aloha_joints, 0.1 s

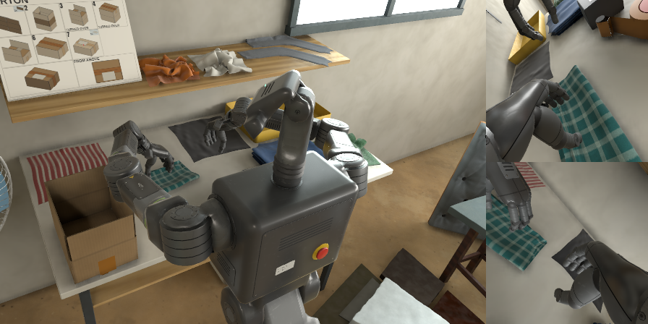R joints 73 40 -73 90 55 -63 36, 590 -170 928, 0 0 -100, 96 27 0, 44, tips 15 17 124, 21 76 125, 4 76 125, -13 77 122, -27 79 109. L joints 76 7 -80 30 110 -64 -70, 619 41 849, 0 0 -100, -14 99 0, 66, tips 15 -6 124, 21 -87 125, 4 -87 125, -13 -87 121, -27 -89 109. Torso joints 305. Base. Camera -490 480 1805, 65 -47 -60, -52 -85 10
[1.330, 0.124, -1.397, 0.524, 1.926, -1.121, -1.227, 0.69, 0.015, -0.006, 0.124, 0.021, -0.087, 0.125, 0.004, -0.087, 0.125, -0.013, -0.087, 0.121, -0.027, -0.089, 0.109, 1.280, 0.700, -1.282, 1.566, 0.962, -1.098, 0.621, 0.46, 0.015, 0.017, 0.124, 0.021, 0.076, 0.125, 0.004, 0.076, 0.125, -0.013, 0.077, 0.122, -0.027, 0.079, 0.109, 0.305, 0.000, 0.000, 0.000]

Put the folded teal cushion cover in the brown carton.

[1.323, 0.119, -1.394, 0.513, 1.925, -1.119, -1.236, 0.69, 0.015, -0.006, 0.124, 0.021, -0.087, 0.125, 0.004, -0.087, 0.125, -0.013, -0.088, 0.121, -0.027, -0.089, 0.109, 1.280, 0.700, -1.282, 1.566, 0.962, -1.098, 0.621, 0.46, 0.015, 0.017, 0.125, 0.021, 0.076, 0.125, 0.004, 0.076, 0.125, -0.013, 0.077, 0.122, -0.028, 0.078, 0.110, 0.305, 0.000, 0.000, 0.000]
